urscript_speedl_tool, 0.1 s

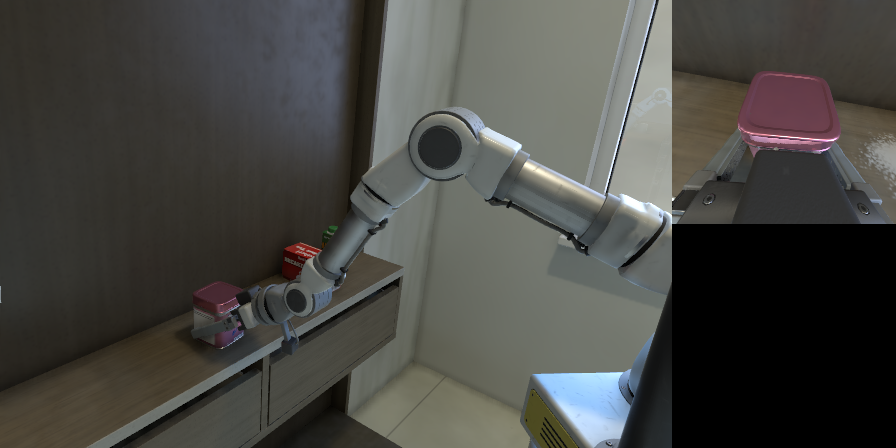R -197 515 844, -73 53 43, 50 0 86, 79. Camera 543, 2 33 94, 100 -7 0

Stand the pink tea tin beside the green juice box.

speedl(in_tool([0.000, 0.000, 0.000, 0.00, 0.00, 0.00]), a=5)
rq_move(23)
